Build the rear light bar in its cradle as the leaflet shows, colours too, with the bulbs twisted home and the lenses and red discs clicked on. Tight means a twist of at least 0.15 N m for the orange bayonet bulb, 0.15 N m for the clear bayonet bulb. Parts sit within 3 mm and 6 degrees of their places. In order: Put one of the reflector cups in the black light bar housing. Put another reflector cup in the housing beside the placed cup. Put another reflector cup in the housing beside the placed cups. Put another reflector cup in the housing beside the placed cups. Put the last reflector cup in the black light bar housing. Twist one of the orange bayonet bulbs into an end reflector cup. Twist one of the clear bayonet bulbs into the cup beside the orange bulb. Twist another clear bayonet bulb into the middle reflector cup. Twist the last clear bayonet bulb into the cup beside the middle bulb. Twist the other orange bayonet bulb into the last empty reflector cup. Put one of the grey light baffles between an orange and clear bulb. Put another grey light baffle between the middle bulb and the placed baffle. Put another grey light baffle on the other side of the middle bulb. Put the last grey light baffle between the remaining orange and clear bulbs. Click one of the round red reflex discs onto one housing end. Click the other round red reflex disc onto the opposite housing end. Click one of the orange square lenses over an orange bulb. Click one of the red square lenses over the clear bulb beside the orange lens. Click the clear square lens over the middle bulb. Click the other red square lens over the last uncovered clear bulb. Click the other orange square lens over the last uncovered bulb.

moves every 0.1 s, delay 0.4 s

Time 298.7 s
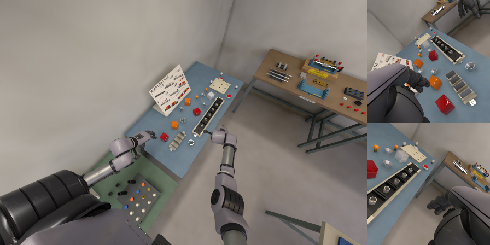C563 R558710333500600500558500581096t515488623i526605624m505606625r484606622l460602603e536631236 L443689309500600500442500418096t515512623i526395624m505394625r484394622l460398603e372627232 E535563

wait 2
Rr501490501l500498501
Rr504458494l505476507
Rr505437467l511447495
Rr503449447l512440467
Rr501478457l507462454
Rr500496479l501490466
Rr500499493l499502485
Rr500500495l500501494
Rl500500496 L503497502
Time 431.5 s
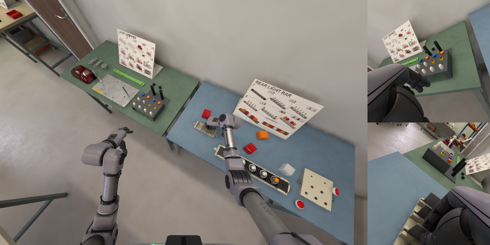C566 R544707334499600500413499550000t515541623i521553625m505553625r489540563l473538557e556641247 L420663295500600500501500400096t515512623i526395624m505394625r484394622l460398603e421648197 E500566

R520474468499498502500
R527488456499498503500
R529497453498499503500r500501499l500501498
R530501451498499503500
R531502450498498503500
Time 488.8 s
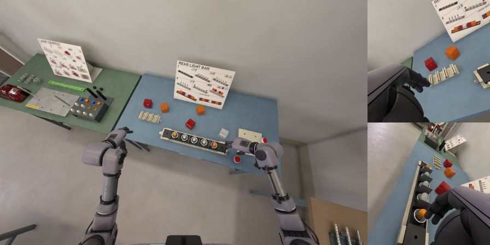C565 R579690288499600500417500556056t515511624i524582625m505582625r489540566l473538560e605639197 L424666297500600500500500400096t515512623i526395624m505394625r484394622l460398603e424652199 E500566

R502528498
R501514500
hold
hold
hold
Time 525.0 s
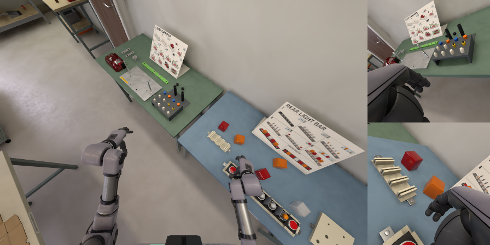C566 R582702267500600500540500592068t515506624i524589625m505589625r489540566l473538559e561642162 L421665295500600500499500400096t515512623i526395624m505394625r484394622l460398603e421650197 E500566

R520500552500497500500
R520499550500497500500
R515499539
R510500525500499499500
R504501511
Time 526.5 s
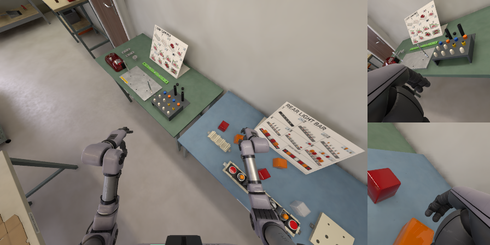C566 R600703311500600499533501594066t515506624i524587625m505587625r489540566l473538559e578649208 L421665295500600500499500400096t515512623i526395624m505394625r484394622l460398603e421650197 E500566

R500512500
hold
hold
R500500500
hold
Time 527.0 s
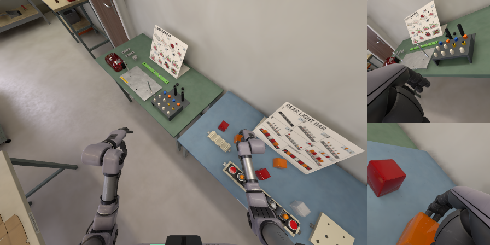C566 R600710311500600500532500595063t515508624i524586625m505586625r489540566l473538560e576650209 L421665295500600500499500400096t515512623i526395624m505394625r484394622l460398603e421650197 E500566

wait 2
Rt500504500i500496500m500497500
Rt500505500i500495500m500495500
Rt500505500i500495500
Rt500505500i500495500m500495500
Rt500499500i500495500m500495500
Rt500504500i500498500m500498500
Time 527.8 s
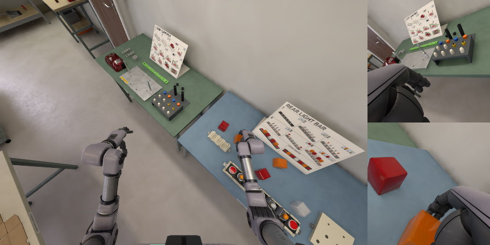C566 R600711311500600500532500595060t515509624i524584625m505584625r489540566l473538560e575650209 L421665295500600500499500400096t515512623i526395624m505394625r484394622l460398603e421650197 E500566

Rt501515499i500495500m500495499r500500498l500500498
Rt502526496i499491499m500492498r500500497
R500495500t502527495i499489498m500489497l500500497
R500487500t502527494i499485498m500486497r500500497
R501474500r500500497l500500498
R501459500l500500498
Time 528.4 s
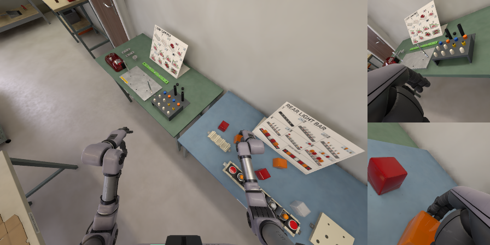C566 R600711311500600500532500595052t515512625i523579625m505580625r489540566l473538559e575650209 L421665295500600500499500400096t515512623i526395624m505394625r484394622l460398603e421650197 E500566

R500453494500501500500r500500497l500500498
R498457484500503501500
R496471469500506501500r500501497l500501498
R494487456500509502500
R493497447500511502500
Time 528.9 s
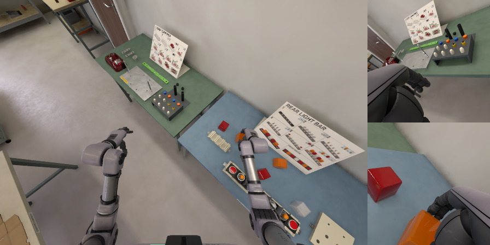C566 R600701311500600500532500595050t515514624i523579626m505580625r489540561l473538555e578649207 L421665295500600500499500400096t515512623i526395624m505394625r484394622l460398603e421650197 E500566

R493501445501512502500r500501499l500501498
R493501445501512502500
R493501445501511503500
R493500446501511503500r500501499l500501499
R494500446501511502500
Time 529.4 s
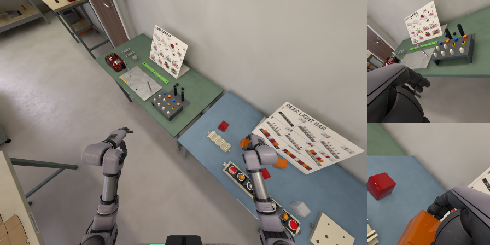C566 R597688293498600501544500590050t515514624i523579626m505580625r488541557l473539553e583647189 L421665295500600500499500400096t515512623i526395624m505394625r484394622l460398603e420650197 E500566

R493503446501511502500
R494507450501510502500
R495515463500508501500
R497526480
R498530494500501500500
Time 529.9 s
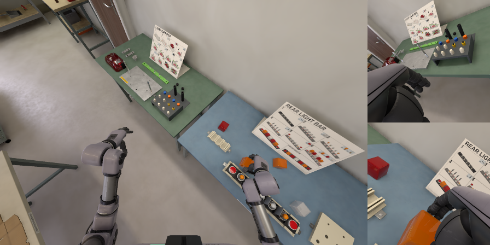C566 R593688264495600505562499578050t515514624i523579626m505580625r488543556l472540551e580636160 L421665295500600500499500400096t515512623i526395624m505394625r484394622l460398603e420650197 E500566

R500525500
R501518500
hold
hold
hold
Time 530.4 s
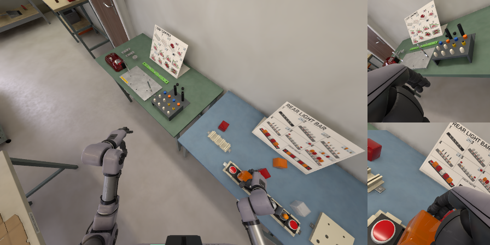C566 R591697248494600506571500571050t515514624i523579626m505580625r488543556l472540551e572630148 L421665295500600500499500400096t515512623i526395624m505394625r484394622l460398603e421650197 E500566

hold
R500501500
R500503500500501501500
R499504500
R499503501
R499502501
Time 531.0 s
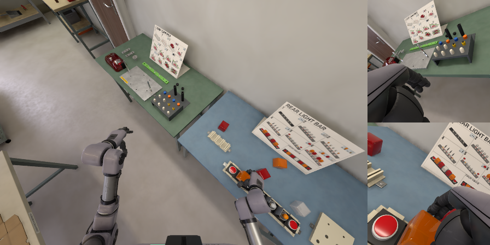C566 R591702248494600506571500571050t515514624i523579626m505580625r488543556l472540551e570631149 L421665295500600500499500400096t515512623i526395624m505394625r484394622l460398603e421650197 E500566

R499502500500500499500
R500502499501500499500
R501502498502500498500
R502502498502500497500
R499503498501500495500
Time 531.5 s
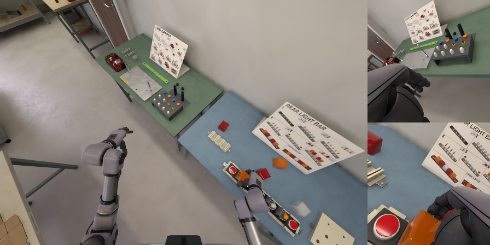C566 R591704248493600506571500570050t515514624i523579626m505580625r488543556l472540551e570632149 L421665295500600500499500400096t515512623i526395624m505394625r484394622l460398603e421650197 E500566

R498504500500500494500
R497505501498500494500
R497504501497500495500
R497502499
R498502498499500500500
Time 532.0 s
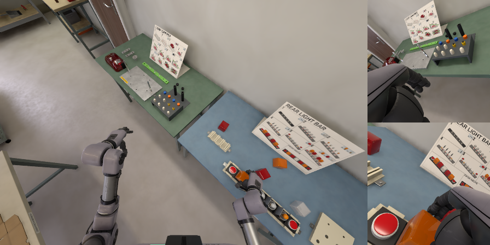C566 R591705248498600509571495570050t515514624i523579626m505580625r488543556l472540551e567632149 L421665295500600500499500400096t515512623i526395624m505394625r484394622l460398603e421650197 E500566

R500503499498500501500
R501504502497500503500
R502504503496500504500
R502504503496500504500
R501504502
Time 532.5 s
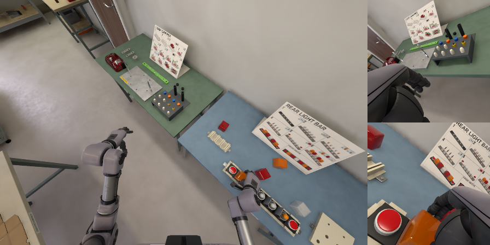C566 R590707248505600506571493570050t515514624i523579626m505580625r488543556l472540551e561634150 L421665295500600500499500400096t515512623i526395624m505394625r484394622l460398603e421650197 E500566

R500504501
R500505500
R500507499
R500508499
R500508499
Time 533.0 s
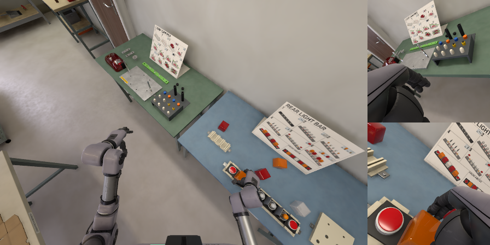C566 R590709249499600500571500570050t515514624i523579626m505580625r488543556l472540551e564636153 L421665295500600500499500400096t515512623i526395624m505394625r484394622l460398603e421650197 E500566

R500500500
hold
hold
hold
R500501499
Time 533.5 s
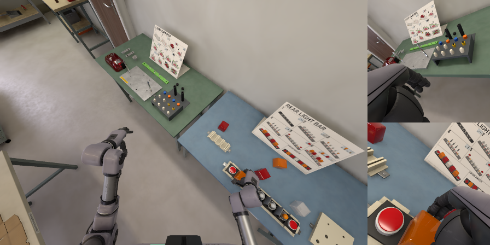C566 R590709249500600501571500570050t515513624i523578625m505578625r488543556l472540551e563637154 L421665295500600500499500400096t515512623i526395624m505394625r484394622l460398603e421650197 E500566

hold
Rt502524496i499489498m500490497
Rt501510499i500495499m500496499
R500500499t500499500i500501500m500500501
Rm500501500
R500499499t500499500
Ri500501500m500501500
R500498500t500498500i500502500m500502500
R500492500t500495500i501506500m500506500r500499502l500499502
R500483500t500494500i501508500m500508500r500499505l500499504
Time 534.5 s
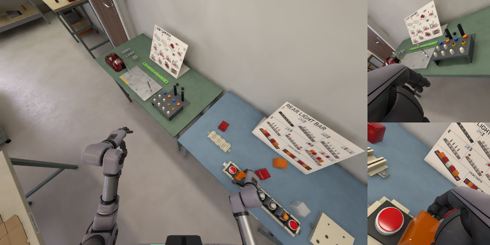C566 R590709249499600500571500570054t515511624i523580625m505580625r488543556l472540551e564636153 L421665295500600500499500400096t515512623i526395624m505394625r484394622l460398603e421650197 E500566

R500470501m500505500r500497506l500499505
R499459504t500498500i500502500r500498506l500499505
R496464520500499500500r500499505l500499504
R493481538l500499503
R490492552500498500500r500500502l500499502
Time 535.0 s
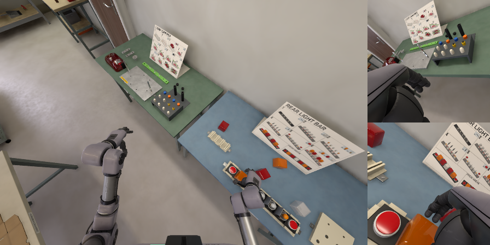C566 R590704248499600500571500570066t515506624i524587626m505588625r488541559l472539553e564635152 L421665295500600500499500400096t515512623i526395624m505394625r484394622l460398603e421650197 E500566

R489497555r500500501
R490500553499498499500
R490500554500498499500
R490500555500498500500
R490500553500498500500
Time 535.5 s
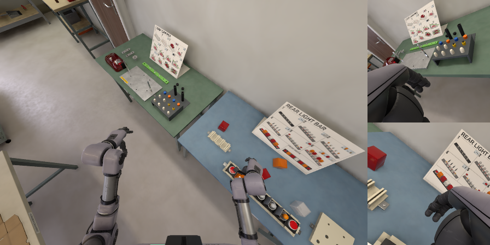C566 R587691265499600500570500572068t515505624i524588626m505588625r489540565l473538559e561643163 L421665295500600500499500400096t515512623i526395624m505394625r484394622l460398603e421650197 E500566

R490500553500498500500
R489500554501498500500
R490500553501498500500
R490500553500498500500
R490499552
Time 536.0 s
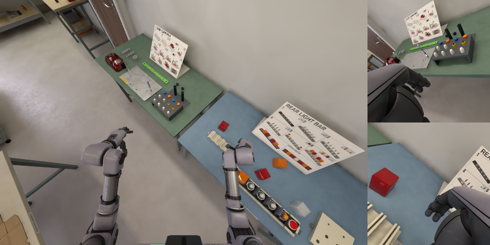C566 R582691294500600499567501574068t515505624i524588626m505588625r489540566l473537559e553652193 L421665295500600500499500400096t515512623i526395624m505394625r484394622l460398603e421650197 E500566

R490500554501498500500
R491508547
R493517540
R495522524500499499500
R498521508
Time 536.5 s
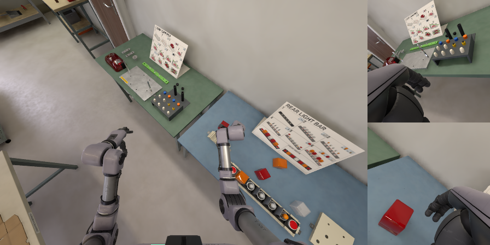C566 R577691323500600499565501576068t515505624i524588626m505588625r489540566l473537559e549651221 L421665295500600500499500400096t515512623i526395624m505394625r484394622l460398603e421650197 E500566

R500515499501500500500
hold
hold
hold
R500501499
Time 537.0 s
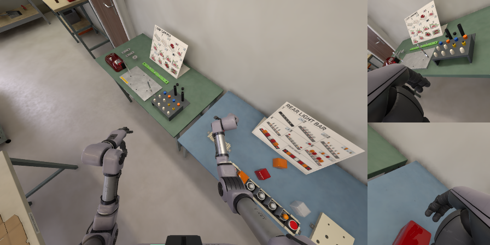C566 R575700337501600499563501577068t515505624i524588626m505588625r489540566l473537559e548646238 L421665295500600500499500400096t515512623i526395624m505394625r484394622l460398603e421650197 E500566

hold
hold
R500501500
hold
hold
hold
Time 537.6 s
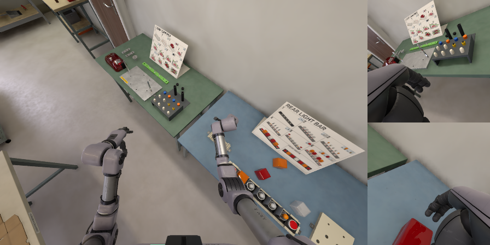C566 R575701336500600500564500577068t515505624i524588626m505588625r489540566l473537559e548646237 L421665295500600500499500400096t515512623i526395624m505394625r484394622l460398603e421650197 E500566

R501505501t500503500i500498500m500498500
R501512502t500506500
R501517502t500502500i500499500m500499500
R500520501
R500518500
R500513500
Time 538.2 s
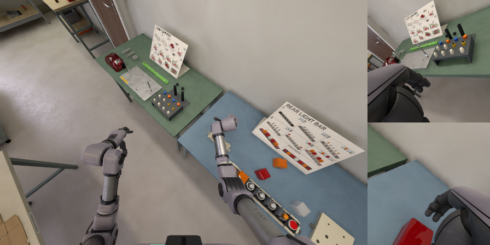C566 R575702337500600500564500577068t515505624i524588626m505588625r489540566l473537559e549646237 L421665295500600500499500400096t515512623i526395624m505394625r484394622l460398603e421650197 E500566

R500506500
hold
hold
hold
hold
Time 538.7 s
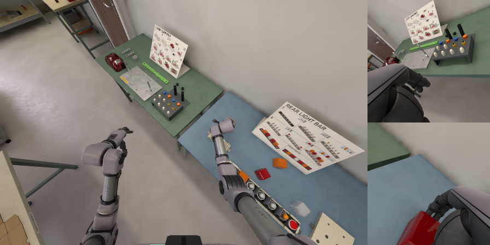C566 R575711337500600500564500577064t515508624i524586626m505587625r489540566l473537559e549645239 L421665295500600500499500400096t515512623i526395624m505394625r484394622l460398603e421650197 E500566

hold
R500500501
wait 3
Rt500502500i500499500m500498500
Rt500505500i500496500m500495500
Rt500505500m500495500
Rt500505500i500495500m500495500
Rt500505500i500495500m500495500
Rt500499500i500495500m500499500
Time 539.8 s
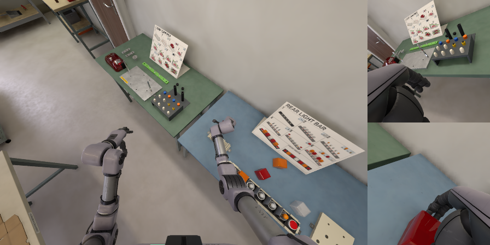C566 R575711337500600500564500577064t515508624i524586626m505586625r489540566l473537559e549645239 L421665295500600500499500400096t515512623i526395624m505394625r484394622l460398603e421650197 E500566

Rt500501500i500499500
Rt501511499i500496499m500495499r500500499l500500499
Rt502522497i499492499m500490498r500500497l500500498
Rt502528495i499488498m500487497l500500497
R500498500r500500497
R500490500i499486498m500485496r500500497l500500498
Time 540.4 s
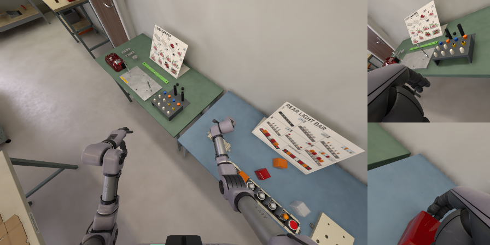C566 R575711337500600500564500577054t515511624i523580626m505581626r489540566l473537559e549645239 L421665295500600500499500400096t515512623i526395624m505394625r484394622l460398603e421650197 E500566

R500480500l500500498
R500468500r500500497l500500498
R500460500
R500464500t502527494m500486497r500501497l500501498
R500474500
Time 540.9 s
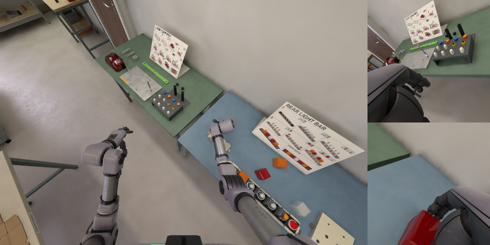C566 R575710337500600500564500577051t515514624i523580625m505580625r489540562l473537556e549645239 L421665295500600500499500400096t515512623i526395624m505394625r484394622l460398603e421650197 E500566

R500486500
Rr500501499l500501498
hold
hold
Rr500501499l500501499 B497500498
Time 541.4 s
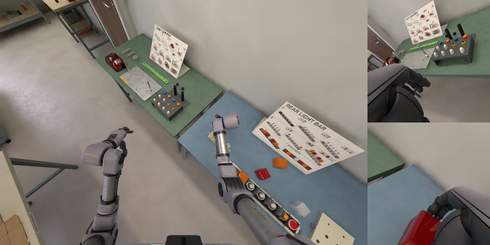C566 R575693337500600500564500577050t514514624i523579625m505580625r488541557l473538553e548646237 L421665295500600500499500400096t515512623i526395624m505394625r484394622l460398603e421650197 E500566

B487499491
B473497482
R501501497 B459496472
B449495465
B441495460
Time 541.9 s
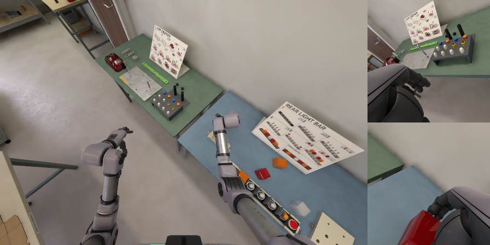C566 R575692337500600500564500577050t514514624i523579625m505580625r488542556l472540551e548646237 L422664295500600500499500400096t515512623i526395624m505394625r484394622l460398603e421650197 E500566

B438495458
B440495459
B443495461
B450496466
B461497473
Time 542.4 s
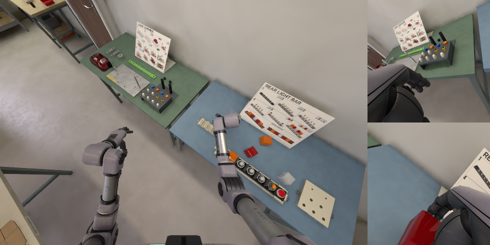C566 R578691336500600500564500577050t514514624i523579625m505580625r488543556l472540550e549645240 L424664294500600500499500400096t515512623i526395624m505394625r484394622l460398603e423649198 E500566

B474498482
hold
hold
hold
hold
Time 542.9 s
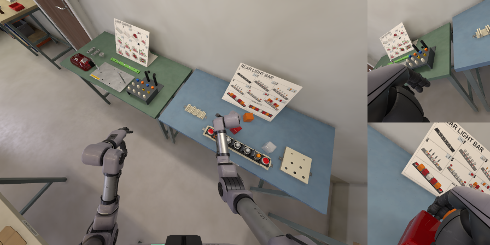C566 R575694339500600500563500578050t514514624i523579625m505580625r488543556l472540550e549648242 L422667296500600500500500400096t515512623i526395624m505394625r484394622l460398603e423652199 E500566

hold
hold
Rt504527494
hold
hold
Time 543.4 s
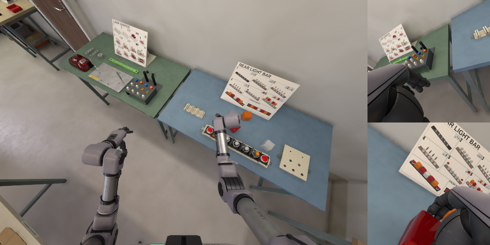C566 R579690338500600500563500577050t514514624i523579625m505580625r488543556l472540550e552644238 L426663295500600500499500400096t515512623i526395624m505394625r484394622l460398603e425648198 E500566

R500493495500499500500
R501487488499498499500
R501490472498495498500
R502496458497492496500
R502504450497491496500t501527494
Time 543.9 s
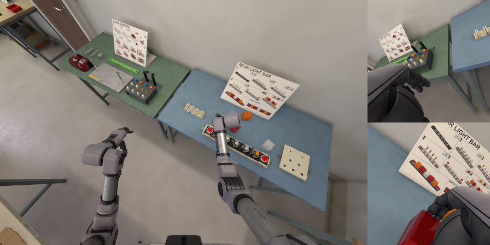C566 R579689338500600500563500577050t516514624i523579625m505580625r488543556l472540550e552644238 L426662295500600500499500400096t515512623i526395624m505394625r484394622l460398603e425648198 E500566

R502510454497492496500
R502520471498495497500
R501528489499498499500
R501528498
R500523500
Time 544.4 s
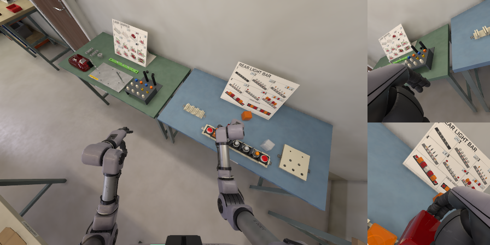C566 R580687319506600497554500584050t515514624i523579625m505580625r488543556l472540550e551649223 L426663295500600500499500400096t515512623i526395624m505394625r484394622l460398603e425648198 E500566

R500513499
R500504500
hold
hold
hold
